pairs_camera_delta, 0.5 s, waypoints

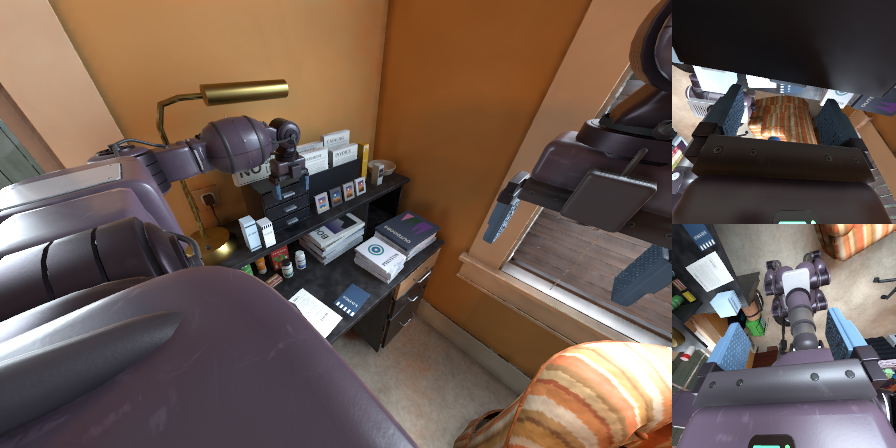R 219 28 224, 0 80 60, 66 45 -60, 94. L -145 -111 720, -1 80 60, 75 -39 53, 90. Camera 774, 0 -80 -60

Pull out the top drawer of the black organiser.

R: position x=+0 y=+0 z=+0 | L: position x=-2 y=+16 z=+17 rotation rx=-0.1 ry=-0.1 rz=+0.0 grip=-54
